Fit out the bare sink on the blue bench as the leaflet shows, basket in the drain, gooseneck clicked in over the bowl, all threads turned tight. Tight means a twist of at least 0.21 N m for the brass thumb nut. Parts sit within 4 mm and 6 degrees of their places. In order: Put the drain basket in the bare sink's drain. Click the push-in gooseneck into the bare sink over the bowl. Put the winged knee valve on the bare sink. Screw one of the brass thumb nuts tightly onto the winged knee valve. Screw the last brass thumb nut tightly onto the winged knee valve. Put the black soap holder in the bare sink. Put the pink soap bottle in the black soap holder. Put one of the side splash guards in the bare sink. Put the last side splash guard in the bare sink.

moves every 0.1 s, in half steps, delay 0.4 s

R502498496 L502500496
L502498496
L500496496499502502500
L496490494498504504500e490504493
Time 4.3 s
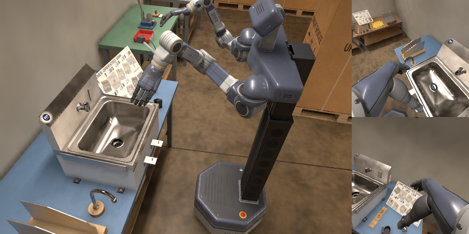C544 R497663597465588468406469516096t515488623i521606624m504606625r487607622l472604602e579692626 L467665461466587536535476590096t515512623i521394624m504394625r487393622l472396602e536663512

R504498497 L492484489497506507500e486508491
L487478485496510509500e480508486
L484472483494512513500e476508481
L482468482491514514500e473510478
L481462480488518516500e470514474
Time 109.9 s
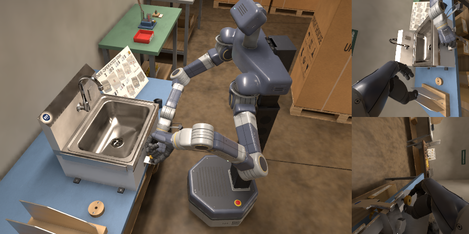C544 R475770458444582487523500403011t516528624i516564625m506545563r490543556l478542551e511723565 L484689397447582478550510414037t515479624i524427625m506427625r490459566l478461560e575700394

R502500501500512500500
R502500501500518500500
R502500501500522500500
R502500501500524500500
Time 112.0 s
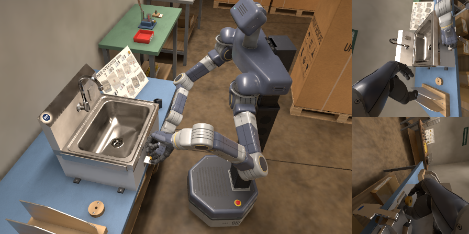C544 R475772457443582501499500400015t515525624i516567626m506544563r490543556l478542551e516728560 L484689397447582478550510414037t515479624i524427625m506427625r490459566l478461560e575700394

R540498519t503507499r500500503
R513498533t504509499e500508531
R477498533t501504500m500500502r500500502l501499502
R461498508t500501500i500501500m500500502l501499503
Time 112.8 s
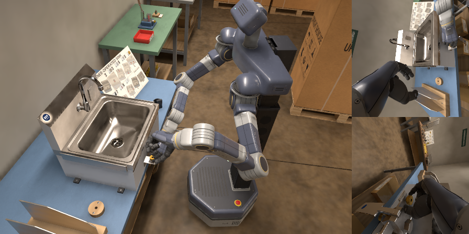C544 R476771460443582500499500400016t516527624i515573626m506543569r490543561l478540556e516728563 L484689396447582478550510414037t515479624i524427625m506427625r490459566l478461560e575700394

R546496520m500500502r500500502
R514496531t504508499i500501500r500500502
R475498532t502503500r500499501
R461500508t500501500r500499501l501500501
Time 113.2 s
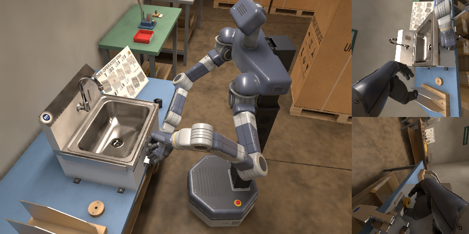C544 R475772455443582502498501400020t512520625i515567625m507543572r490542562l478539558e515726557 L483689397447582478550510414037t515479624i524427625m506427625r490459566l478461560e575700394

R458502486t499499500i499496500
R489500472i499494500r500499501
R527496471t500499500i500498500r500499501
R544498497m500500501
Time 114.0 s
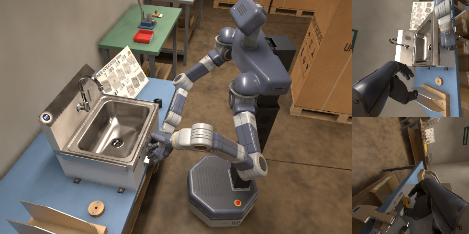C544 R475772455443582501498501400020t512520625i515567625m507543573r490540565l479539560e515726557 L483689397447582478550510414037t515479624i524427625m506427625r490459566l478461560e575700394

R458502486t499499500
R491500473i500495499
R527496473
R542496496i499500500
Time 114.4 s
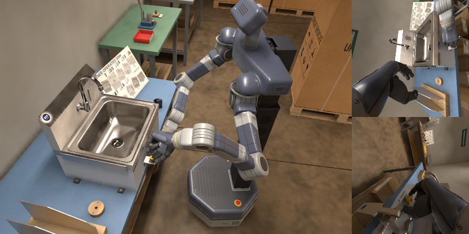C544 R476771459443582500499499400016t516527624i515572626m507543574r490540566l479539560e516728563 L484689396447582478550510414037t515479624i524427625m506427625r490459566l478461560e575700394

R547496518t503505500
R516496532t504508499
R477500533t502504500
R461500508t500501500
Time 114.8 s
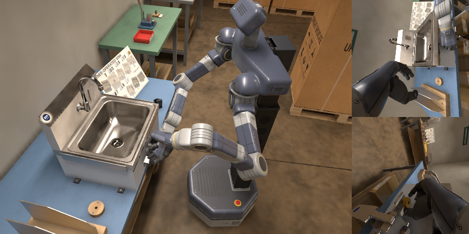C544 R475772455443582501498500400020t512520625i515567625m507543574r490540566l479539560e515726557 L483689397447582478550510414037t515479624i524427625m506427625r490459566l478461560e575700394

R456500485t500499500i501496500
R489500472i501494499
R527498473i500498500
R544498497e505506498
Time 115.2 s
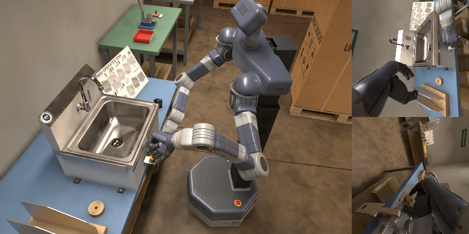C544 R477771459443582500499499400015t516527624i514573626m507543574r490540566l479539560e516729563 L484689396447582478550510414037t515479624i524427625m506427625r490459566l478461560e575700394

R547496518
R514496531t503508499
R475500532t501503500
R461502508
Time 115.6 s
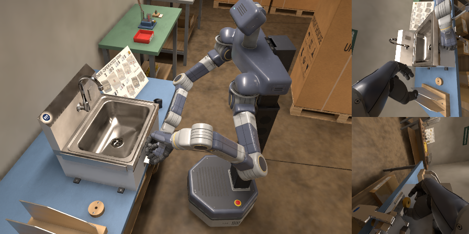C544 R475772455443582501498501400020t512520625i515567625m507543574r490540566l479539560e515726557 L483689397447582478550510414037t515479624i524427625m506427625r490459566l478461560e575700394

R458502486t499499500
R491500473t500499500i501495499
R527496473
R539496497i500500499
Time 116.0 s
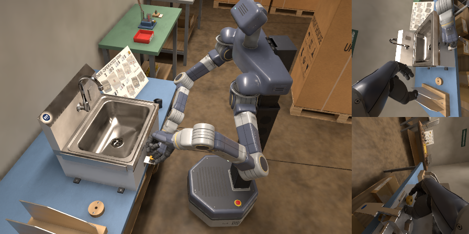C544 R476771459443582500499499400016t515527624i515572626m507543574r490540566l479539560e516728563 L484689396447582478550510414037t515479624i524427625m506427625r490459566l478461560e575700394

R541496516i499501500
R514496516t503508499
R482498509t501504500
R480500504t500501500
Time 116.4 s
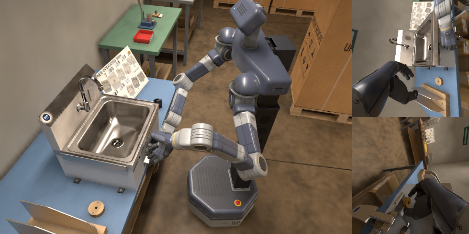C544 R475772455443582501498500400020t512520625i516567625m507543574r490540566l479539560e515726557 L483689397447582478550510414037t515479624i524427625m506427625r490459566l478461560e575700394

hold
hold
hold
R493496501
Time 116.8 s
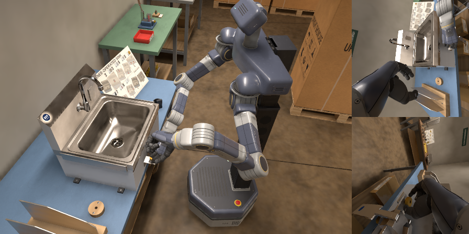C544 R476772458442582501499500400015t516526624i515568625m507543574r490540566l479539560e516728560 L484689396447582478550510414037t515479624i524427625m506427625r490459566l478461560e575700394

R486498497
R498498486
R519498478
R535498497e504504497
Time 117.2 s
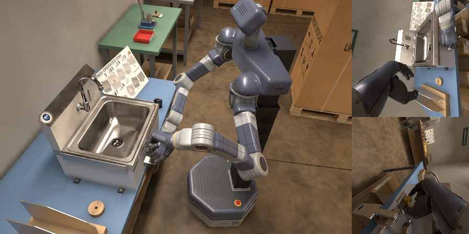C544 R475772458443582501499500400015t515526625i515568625m507543574r490540566l479539560e515728560 L484689397447582478550510414037t515479624i524427625m506427625r490459566l478461560e575700394

R540498519t502508499
R514498531t503509499
R477500533
R463500508t501500500
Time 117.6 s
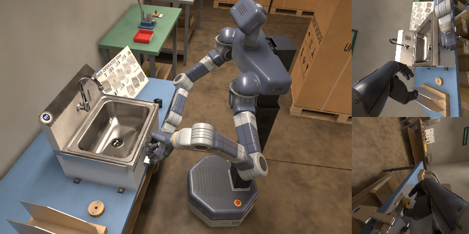C544 R475772455442582501498500400022t512518625i515568625m507543574r490540566l479539560e515726557 L483689397447582478550510414037t515479624i524427625m506427625r490459566l478461560e575700394

R460500485t500499500i501495499
R492500471t500498500i501494499
R527498471i501498500
R544496497
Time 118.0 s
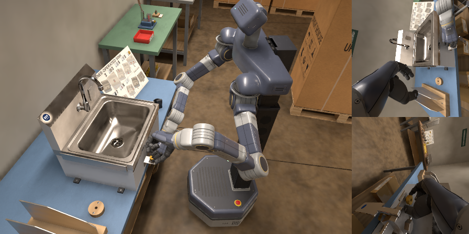C544 R476772460443582500499500400015t515528624i514573626m507543574r490540566l479539560e516728563 L484689396447582478550510414037t515479624i524427625m506427625r490459566l478461560e575700394

R547496518t503505500
R514498531t503508499i499500500
R475500532e492496525
R461500508t500501500e483482498
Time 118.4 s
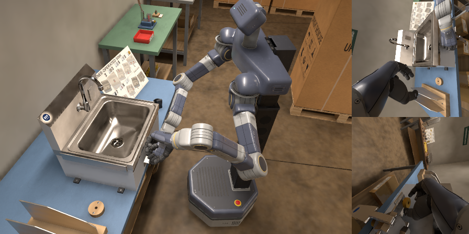C544 R475772455443582501498501400021t512519625i516567625m507543574r490540566l479539560e515726557 L483689397447582478550510414037t515479624i524427625m506427625r490459566l478461560e575700394

R458500486
R491500473i500495499
R527498471i500499500
R544496497
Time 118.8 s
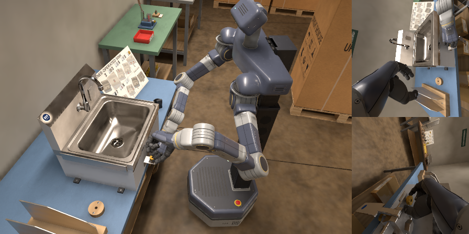C544 R476772459443582500499500400015t515527624i515572626m507543574r490540566l479539560e516728563 L484688396447582478550510414037t515479624i524427625m506427625r490459566l478461560e575700394

R547494518
R514496531t504508499
R475500532t501503499
R461502508
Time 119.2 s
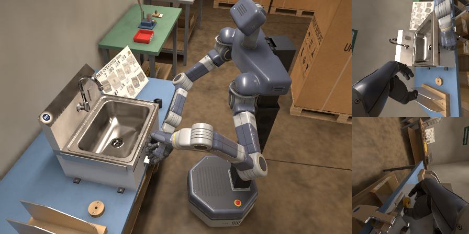C544 R475772455443582502498501400021t512519625i515568625m507543574r490540566l479539560e514726557 L483689397447582478550510414037t515479624i524427625m506427625r490459566l478461560e575700394

R458502486t499499500
R492500471i501494499
R527496471i500498500
R544496497t501500500
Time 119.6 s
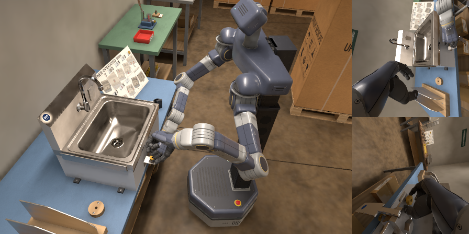C544 R476772459443582500499500400015t515527624i515572626m507543574r490540566l479539560e516729563 L484689396447582478550510414037t515479624i524427625m506427625r490459566l478461560e575700394

R547496518t503505499e507514521
R516496532t504508499
R475498532
R461502508t500501501
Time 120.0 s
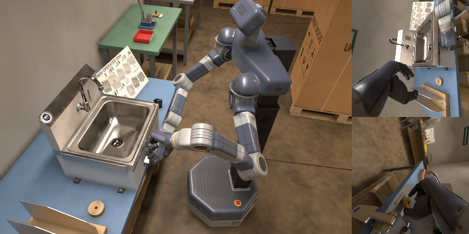C544 R475772455443582501498501400021t512519625i515567625m507543574r490540566l479539560e515726557 L483689397447582478550510414037t515479624i524427625m506427625r490459566l478461560e575700394

R458502486
R491500473i500495499
R527496471t500499500
R542496496i500500499
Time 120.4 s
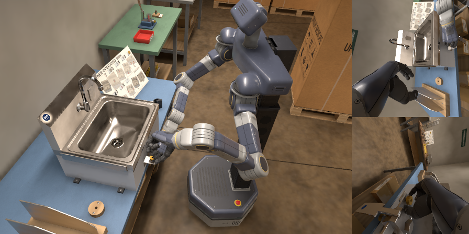C544 R476772459443582500499500400015t515527624i515572626m507543574r490540566l479539560e515728563 L484689396447582478550510414037t515479624i524427625m506427625r490459566l478461560e575700394

R545496517t503505499i500501500
R514496531t503508498
R477498533t501504499
R463502508t500501500
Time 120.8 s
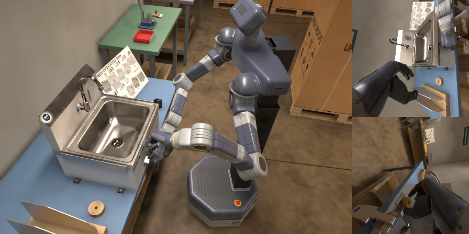C544 R475772455443582501498501400020t512519626i515567625m507543574r490540566l479539560e514726557 L483689397447582478550510414037t515479624i524427625m506427625r490459566l478461560e575700394

R458502486i500496500
R489500472t500499500i500494499e490478466
R526496470t500499500i500498500
R540496495
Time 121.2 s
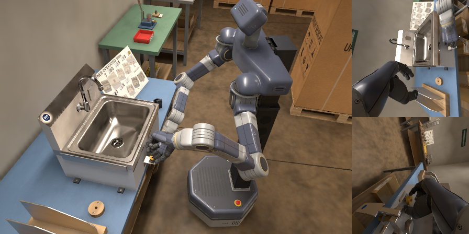C544 R476772459443582500499500400015t515527624i515573626m507543574r490540566l479539560e516729563 L484689396447582478550510414037t515479624i524427625m506427625r490459566l478461560e575700394

R541496516t503505500
R514496518t504508499
R485498508
R483500503t500501500
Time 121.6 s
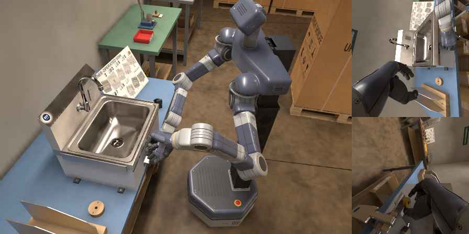C544 R475772455443582502498501400021t512519625i515567625m507543574r490540566l479539560e514725557 L483689397447582478550510414037t515479624i524427625m506427625r490459566l478461560e575700394

hold
hold
Rt499501500
R501498503
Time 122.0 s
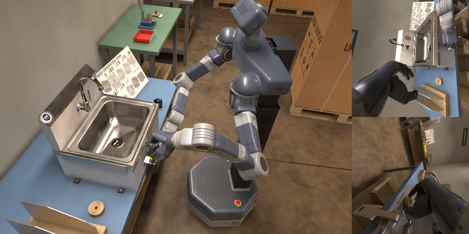C544 R476772457443582501499500400014t517526624i515568626m507543574r490540566l479539560e515727560 L484689397447582478550510414037t515479624i524427625m506427625r490459566l478461560e575700394

R490498502
R483498498
R498498486
R519498478
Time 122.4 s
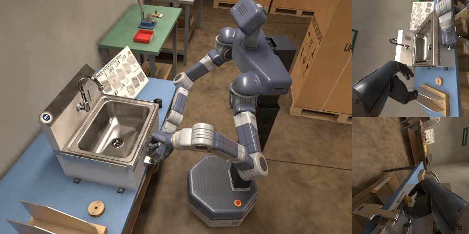C544 R476772457443582501499500400015t515525625i515568626m507543574r490540566l479539560e515727560 L484689397447582478550510414037t515479624i524427625m506427625r490459566l478461560e575700394

R535498497
R540498517t503507499
R514498531t504509499
R477498533t502504499
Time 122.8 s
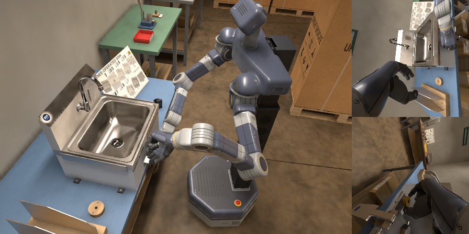C544 R474772456442582501498500400019t513521625i515568626m507543574r490540566l479539560e514726558 L484689397447582478550510414037t515479624i524427625m506427625r490459566l478461560e575700394

R463500508t500501500
R458502486t499499500i500496499
R491500473t499498500i500495499
R527496471
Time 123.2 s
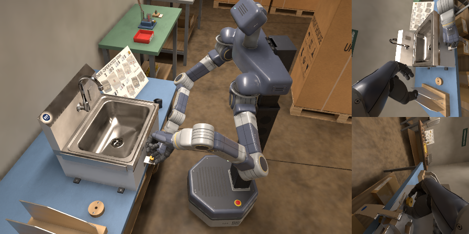C544 R478772459443582500499500400014t515526624i515569626m507543574r490540566l479539560e516728561 L484689396447582478550510414037t515479624i524427625m506427625r490459566l478461560e575700394

R544498497i499500500e505506498
R547496518t503505500i500501500
R514496531t504508499
R475498532
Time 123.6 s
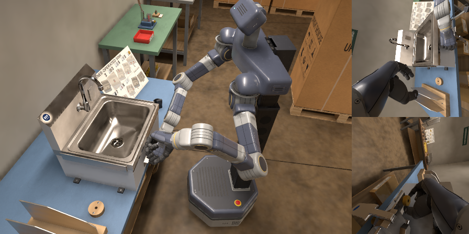C544 R473772456443582501498500400017t513524625i515568625m507543574r490540566l479539560e514726558 L483689397447582478550510414037t515479624i524427625m506427625r490459566l478461560e575700394

R461502508t500501500
R459502484i500496499
R491500473t499498500i500494499
R528498474t500499500i500498500
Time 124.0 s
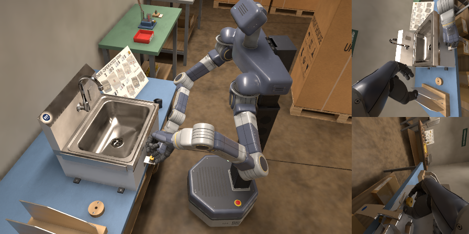C544 R478772459442582500499500400015t515526624i515570626m507543574r490540566l479539560e516728562 L484688396447582478550510414037t515479624i524427625m506427625r490459566l478461560e575700394

R544496497
R545496517t503505500
R514496531t504508499
R477498533t501504500
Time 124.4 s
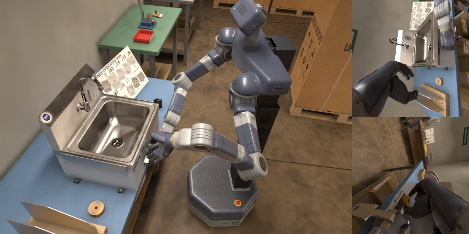C544 R473772456443582501498501400017t513523625i515568625m507543574r490540566l479539560e514725558 L483689397447582478550510414037t515479624i524427625m506427625r490459566l478461560e575700394

R463502508t500501500
R456502485t500498500
R489500472i500495499e490480466
R527496471t500499500
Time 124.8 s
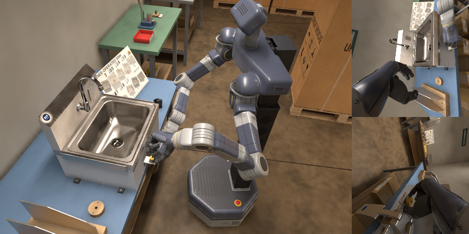C544 R478772459443582500499500400015t515526624i515569626m507543574r490540566l479539560e516728562 L484688396447582478550510414037t515479624i524427625m506427625r490459566l478461560e575700394

R544496497i499500500
R547496518i500501500
R516498532t503508499
R475498532
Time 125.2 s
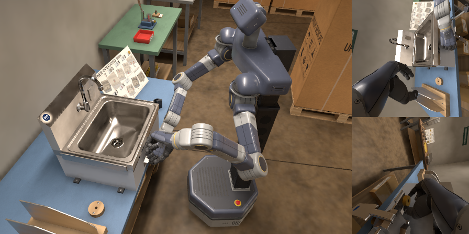C544 R473772456443582501498500400017t514523625i515568625m507543574r490540566l479539560e514725558 L483689397447582478550510414037t515479624i524427625m506427625r490459566l478461560e575700394

R461500508t500501500
R458502486i500497500
R489500472i500495500
R527498471t500499500
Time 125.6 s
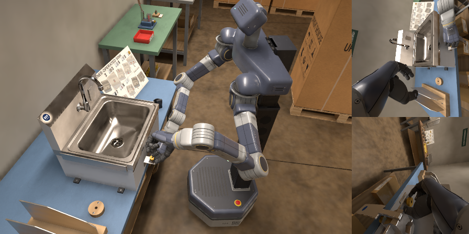C544 R478772459442582500499500400014t515527624i515569625m507543574r490540566l479539560e516728562 L484688396447582478550510414037t515479624i524427625m506427625r490459566l478461560e575700394

R544496497
R547496518
R514496531t504508499e501508530
R475498532t501503500i499500500e490494524
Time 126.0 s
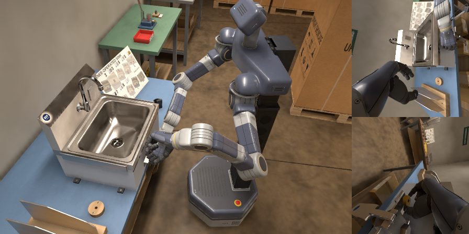C544 R473773456443582501498501400017t513523625i515568626m507543574r490540566l479539560e514726558 L483689397447582478550510414037t515479624i524427625m506427625r490459566l478461560e575700394

R461500508
R458502486t500498500
R489500472i500495499
R527498471t500499500i501499499
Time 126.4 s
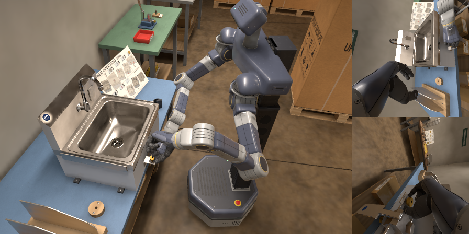C544 R478772459442582500499500400014t515527624i515569626m507543574r490540566l479539560e516728562 L484688396447582478550510414037t515479624i524427625m506427625r490459566l478461560e575700394

R542496496
R540494517i500501500
R512496517t504509499
R483500507t502505499
